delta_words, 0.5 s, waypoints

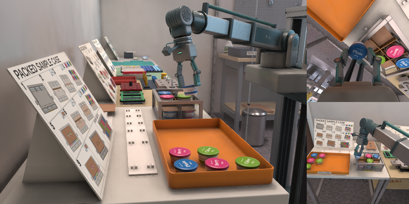R 126 178 996, 17 98 -14, -75 22 63, 53. Camera 328, 0 24 97, 100 0 0

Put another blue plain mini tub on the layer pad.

R left 12 down 6 away 45 tipnear 1 ccw 1 tipright 1 close 4
